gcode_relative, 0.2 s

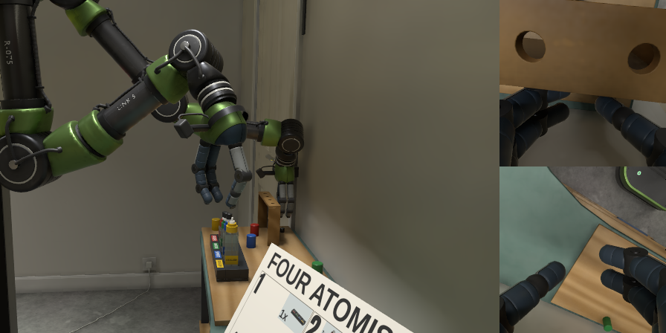R 421 -339 1076, 0 0 -100, -57 82 0, 28, tips 0 -23 145, 12 22 146, -12 22 147. L 660 222 897, -1 -7 -100, 1 100 -7, 20, tips 0 19 145, 12 -18 146, -12 -18 147. Base. Camera 346 -1087 1251, 16 97 -16, 99 -15 3

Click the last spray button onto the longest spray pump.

T1 G91 G1 X0.0 Y0.0 Z0.0 A0.0 B0.0 C0.0 S28.2
T2 G91 G1 X0.1 Y0.0 Z-4.9
